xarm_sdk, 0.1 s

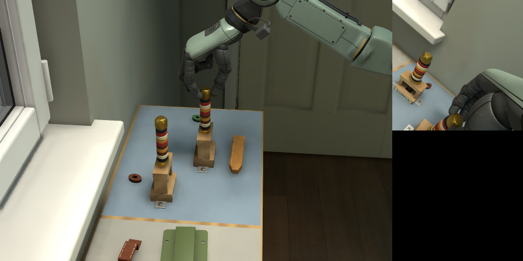R 509 117 185, -1 0 -100, 90 43 -1, 16, tips 18 38 148, 31 73 149, 8 74 149, -13 49 71. Camera 33 1152 813, 37 -76 -54, -90 -43 0
arm.set_servo_cartesian([509.5, 117.1, 185.0, -179.6, -0.2, 115.4])
arm.set_gripper_position(120)
arm.move_thumb(18.0, 38.3, 147.8)
arm.move_index(30.6, 73.2, 149.5)
arm.move_middle(8.0, 74.1, 149.2)
arm.move_ring(-13.4, 49.3, 71.2)

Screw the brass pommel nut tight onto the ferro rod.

arm.set_servo_cartesian([509.5, 118.3, 185.9, -180.1, -0.2, 99.8])
arm.set_gripper_position(8)
arm.move_thumb(21.0, 51.8, 143.8)
arm.move_index(29.7, 66.2, 147.0)
arm.move_middle(7.4, 66.7, 146.1)
arm.move_ring(-13.4, 50.3, 68.2)
